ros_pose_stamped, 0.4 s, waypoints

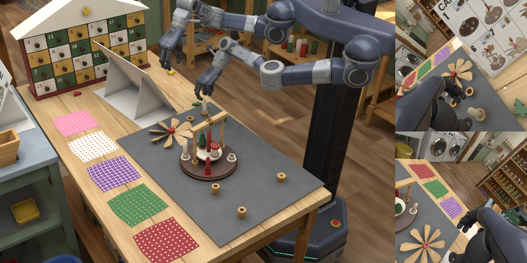R 561 -281 331, 0 0 -100, 95 32 0, 47, tips 15 15 124, 24 78 125, 6 78 125, -10 40 66, -21 40 59. L 390 -305 116, 0 0 -100, -100 -6 0, 36, tips 15 -21 125, 24 -72 125, 6 -72 125, -10 -40 66, -22 -39 60. Base. Camera 1349 1079 1166, -44 -67 -60, -83 55 0
right_pose: {position: {x: 0.5613, y: -0.2812, z: 0.3313}, orientation: {x: 0.585, y: 0.811, z: -0.001, w: 0.001}}
right_gripper: {position: 0.0474}
right_thumb: {thumb_x: 0.0152, thumb_y: 0.0155, thumb_z: 0.1244}
right_index: {index_x: 0.0238, index_y: 0.0778, index_z: 0.1254}
right_middle: {middle_x: 0.0065, middle_y: 0.0779, middle_z: 0.1253}
right_ring: {ring_x: -0.0099, ring_y: 0.0399, ring_z: 0.0658}
right_little: {little_x: -0.0210, little_y: 0.0396, little_z: 0.0591}
left_pose: {position: {x: 0.3903, y: -0.3055, z: 0.1160}, orientation: {x: 0.726, y: -0.687, z: 0.000, w: 0.002}}
left_gripper: {position: 0.0360}
left_thumb: {thumb_x: 0.0153, thumb_y: -0.0214, thumb_z: 0.1249}
left_index: {index_x: 0.0235, index_y: -0.0723, index_z: 0.1254}
left_middle: {middle_x: 0.0062, middle_y: -0.0724, middle_z: 0.1254}
left_ring: {ring_x: -0.0101, ring_y: -0.0401, ring_z: 0.0659}
left_little: {little_x: -0.0217, little_y: -0.0386, little_z: 0.0598}
base: {forward: 0.0000, left: 0.0000, turn_left: 0.000}

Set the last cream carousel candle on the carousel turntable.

right_pose: {position: {x: 0.5614, y: -0.2821, z: 0.3313}, orientation: {x: 0.585, y: 0.811, z: 0.000, w: 0.001}}
right_gripper: {position: 0.0470}
right_thumb: {thumb_x: 0.0153, thumb_y: 0.0155, thumb_z: 0.1244}
right_ring: {ring_x: -0.0099, ring_y: 0.0399, ring_z: 0.0657}
right_little: {little_x: -0.0207, little_y: 0.0396, little_z: 0.0592}
left_pose: {position: {x: 0.3913, y: -0.3055, z: 0.1038}, orientation: {x: 0.726, y: -0.688, z: 0.001, w: 0.002}}
left_gripper: {position: 0.0294}
left_thumb: {thumb_x: 0.0154, thumb_y: -0.0284, thumb_z: 0.1249}
left_index: {index_x: 0.0235, index_y: -0.0673, index_z: 0.1254}
left_middle: {middle_x: 0.0062, middle_y: -0.0674, middle_z: 0.1254}
left_ring: {ring_x: -0.0102, ring_y: -0.0402, ring_z: 0.0656}
left_little: {little_x: -0.0214, little_y: -0.0386, little_z: 0.0599}
